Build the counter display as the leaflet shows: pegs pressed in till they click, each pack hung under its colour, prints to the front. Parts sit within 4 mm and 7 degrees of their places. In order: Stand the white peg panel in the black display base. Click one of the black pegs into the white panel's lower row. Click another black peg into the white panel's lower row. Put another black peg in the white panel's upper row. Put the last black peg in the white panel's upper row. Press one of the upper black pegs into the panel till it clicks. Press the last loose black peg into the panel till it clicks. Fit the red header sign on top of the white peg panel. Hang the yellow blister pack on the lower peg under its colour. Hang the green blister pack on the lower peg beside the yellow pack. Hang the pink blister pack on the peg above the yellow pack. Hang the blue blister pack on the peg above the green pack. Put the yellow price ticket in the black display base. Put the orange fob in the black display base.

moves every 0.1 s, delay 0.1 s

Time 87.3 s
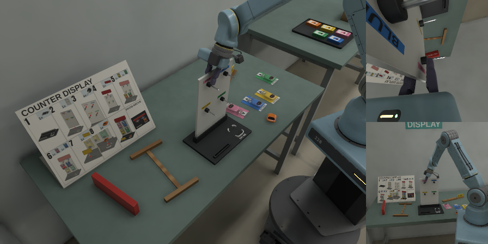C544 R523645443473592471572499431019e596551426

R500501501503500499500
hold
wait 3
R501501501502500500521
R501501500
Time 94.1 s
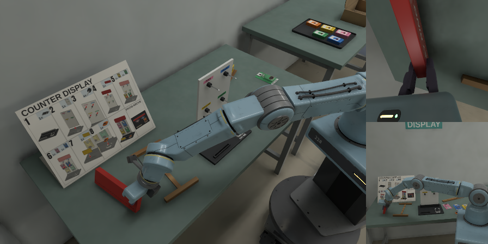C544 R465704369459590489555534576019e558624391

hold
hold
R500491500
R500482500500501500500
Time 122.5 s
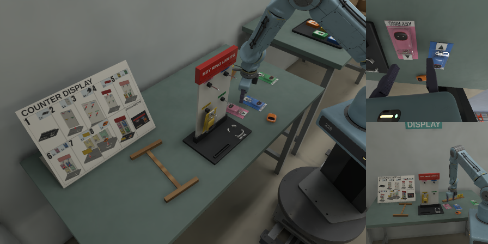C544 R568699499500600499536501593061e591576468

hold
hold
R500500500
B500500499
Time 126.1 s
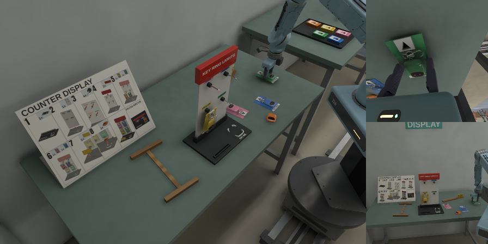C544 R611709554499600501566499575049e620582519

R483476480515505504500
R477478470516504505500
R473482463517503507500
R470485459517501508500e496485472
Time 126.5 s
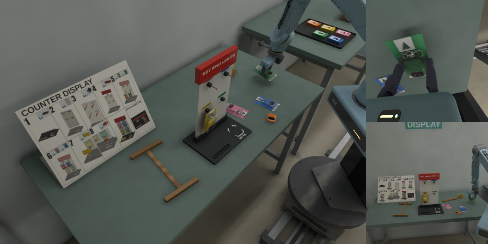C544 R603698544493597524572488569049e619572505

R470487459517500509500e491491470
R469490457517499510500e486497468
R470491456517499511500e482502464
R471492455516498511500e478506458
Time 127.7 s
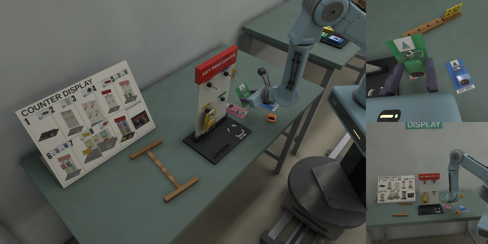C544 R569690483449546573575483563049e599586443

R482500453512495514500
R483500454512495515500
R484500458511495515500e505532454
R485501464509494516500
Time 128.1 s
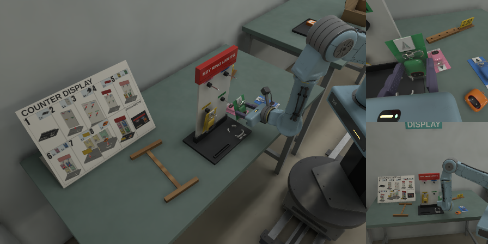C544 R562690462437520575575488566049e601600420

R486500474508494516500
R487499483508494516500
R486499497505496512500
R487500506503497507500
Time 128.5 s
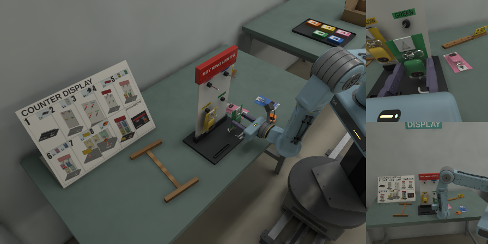C544 R556690452429496570571498571049e603612409

R492499508
hold
R500500500500500500500
hold
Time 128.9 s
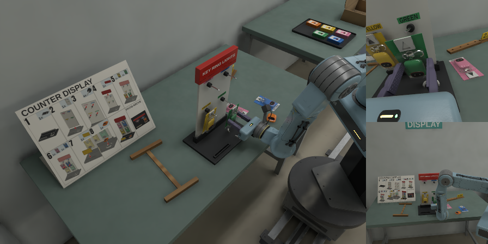C544 R553689455428492569569500572049e603614409

hold
hold
R500493502499499501500
R500487504
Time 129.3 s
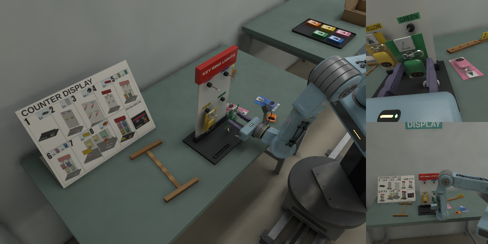C544 R553689455428492569569500572049e603613409

R498489505499499500500
R496494504
R494497506
R492499507
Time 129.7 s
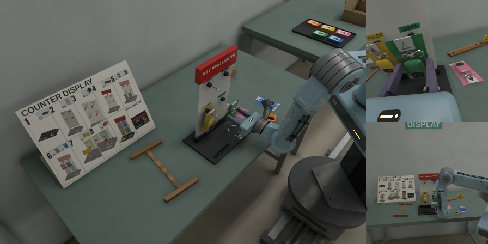C544 R552685457427492568568501573049e603610411

R490500509
R490500510
R492501509
R494502506
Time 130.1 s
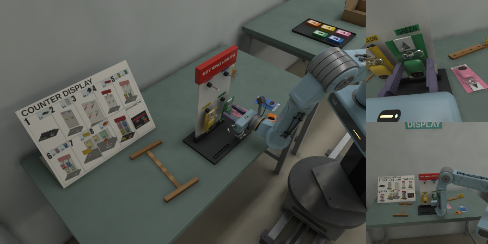C544 R548685461427492568568501573049e601610414

R496502503
R499502501e497502505
R500502500e498502503
hold
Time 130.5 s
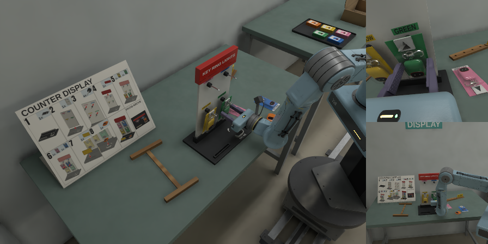C544 R547686461427492568568501573049e600611415

hold
hold
R502500502500500500510
R503500503500500500509
hold
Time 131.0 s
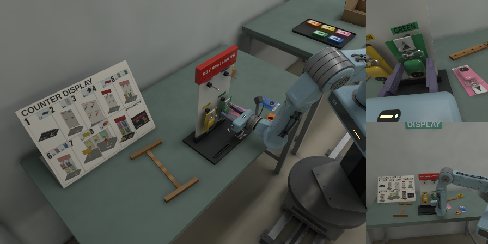C544 R547686462427492568568501573055e600611415

hold
hold
hold
hold
R507500493
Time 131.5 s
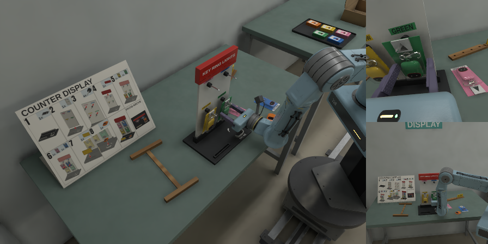C544 R548686462427492568568501573058e600611415

R514500487
R516500485498503502500
R514500488495506505500
R511500492492509507500
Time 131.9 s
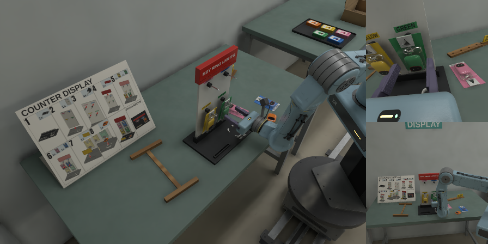C544 R553686457429492570570504571058e602610411

R509500496489511509500
R507501499488513510500
R507501499488513509500
R508501499488513509500e494493516
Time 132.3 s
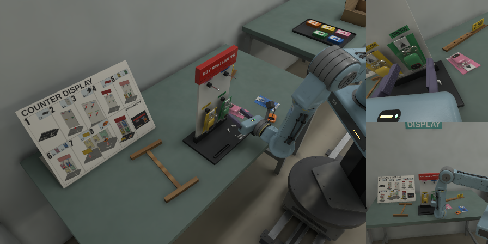C544 R557686456443496582579524556058e601608415

R508501500488513509500
R508502500488512509500
R509502499488512510500
R510502500488513510500
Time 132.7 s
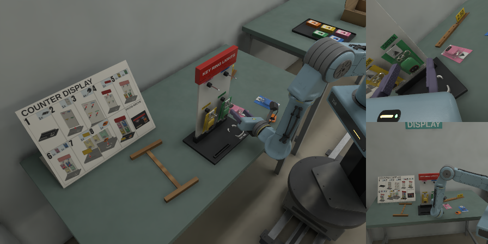C544 R561687455459506591583543534058e599605421

R510502501488513509500
R509502502488512509500
R509502502488512509500
R509503503488513509500
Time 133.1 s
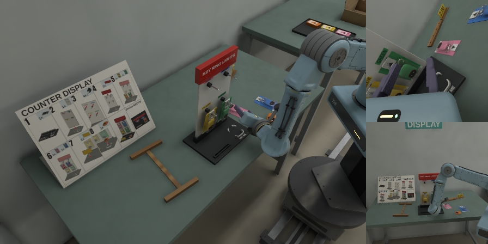C544 R565688456475519595580559509058e597601429

R509504503488513508500
R509504504488512509500
R509504504488512509500
R509504505487513508500e496493532
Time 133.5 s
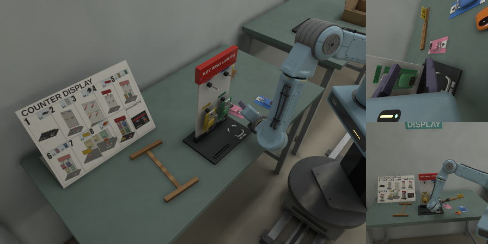C544 R569689457489534593571568483058e595598439

R508505506487513509500e496493535
R508505507488512509500
R507505507488512509500
R506505508487513508500
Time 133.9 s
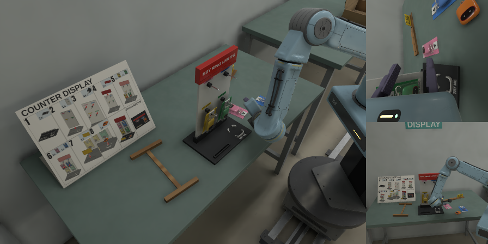C544 R572691460501551586556571458058e594595453

R506505509487513508503
R505505509487512508500
R503505509487512509500
R502505510487513509500
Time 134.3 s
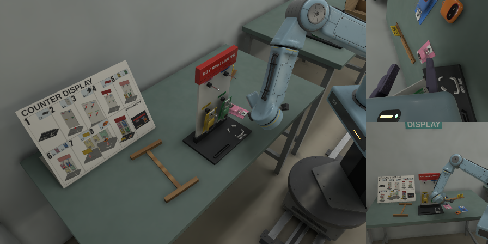C544 R574694464509567574538566435061e594592468

R501506510487513508500
R501506510487513508500e507501540
R500505510487513508500
R498505511488512508500
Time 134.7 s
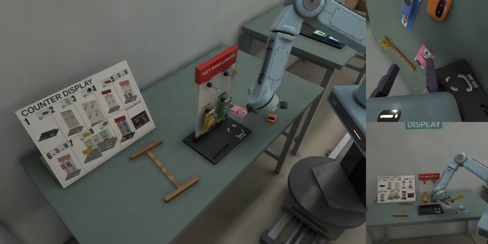C544 R575696468513581557515555418061e597592485

R496504511488512508500
R495504511487513508500
R494504511487513508500
R492503511487513508500
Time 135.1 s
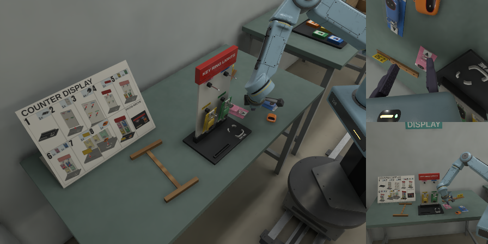C544 R573698473512592538493539408061e602592500

R490502511487513508500
R488502511488513508500e515510534
R485501510488513507500
R482500509488513507500
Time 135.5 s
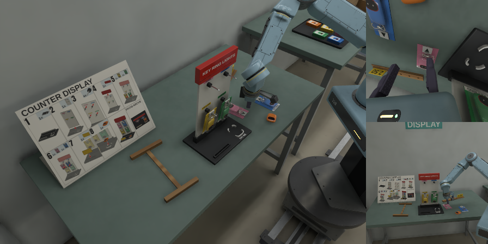C544 R568698477506598518471519406061e609596515

R480499507488514507500
R477498506488515507500
R477499503489514506500
R484507501493510503500
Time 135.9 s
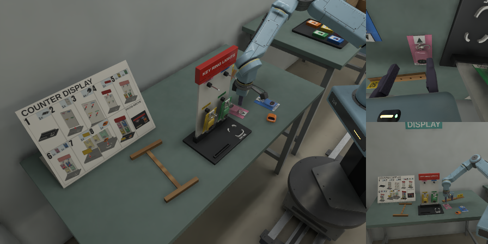C544 R558698480498600499450499413061e612602524

R493514500496506501500e498518506
R497511499
hold
hold
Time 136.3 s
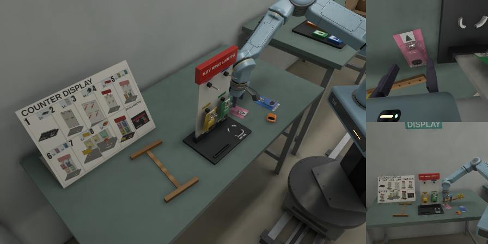C544 R555702480496600494444493418061e612606525

hold
R500511502500501500500
R499522503500501500496
R499526503500501500500
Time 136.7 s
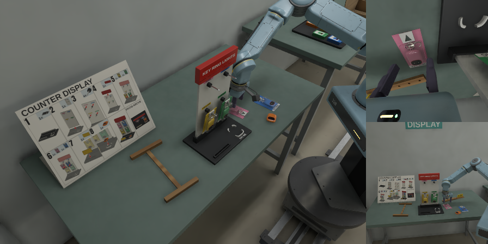C544 R555705481496600494443493418061e611609525

R500520502500501500494
R502512502500500500500
R501504502500500500494
R501500502
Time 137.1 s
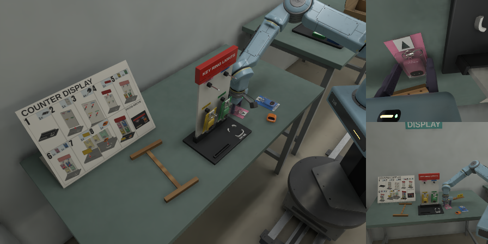C544 R555712482496600494443493418052e610613525

R501500501500500500494
hold
hold
hold
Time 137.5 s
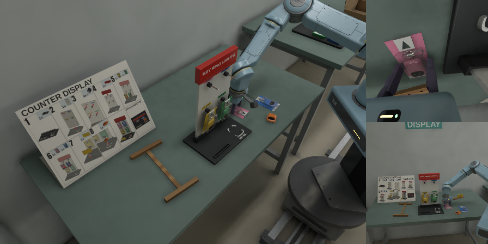C544 R555712482496600494442493419049e610613525

R500491500e504495503
R501482500501499500500e505489502
R506479500504495498500
R513480498507490496500
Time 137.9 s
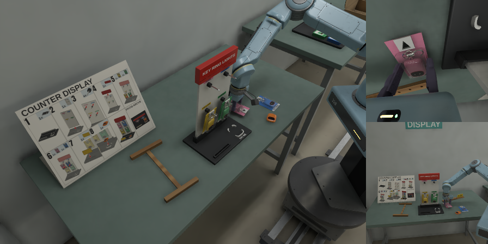C544 R557706482497600496445496417049e611609525

R520482495510487494500
R525484493511486493500
R523487491511487493500
R521489490512487492500
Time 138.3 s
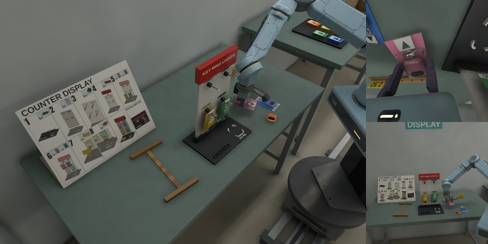C544 R566699479505599512463513408049e609597517

R518490488513487492500e488485471
R515490487512487492500
R512490487512487492500
R510491486512487491500
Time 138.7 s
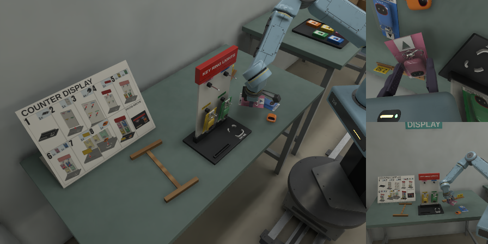C544 R573695474512594532484534407049e605591503

R506491485512487491500
R504491485512488492500
R502491485512488492500
R500491485512487491500
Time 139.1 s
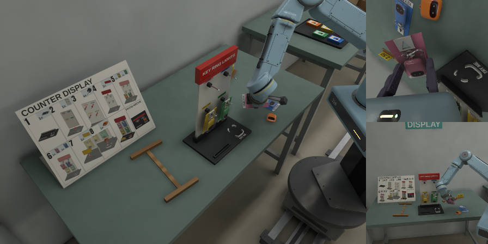C544 R575691468515585551506551414049e600588487

R499490485512487491500
R497490485513488492500
R496490485513488492500
R494489484512487491500
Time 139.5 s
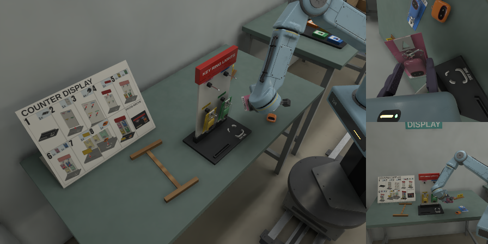C544 R574687461514571569528563428049e597587469

R493488484512487491500e497503463
R492489484512488492500
R490489484512488491500
R489488484512488491500
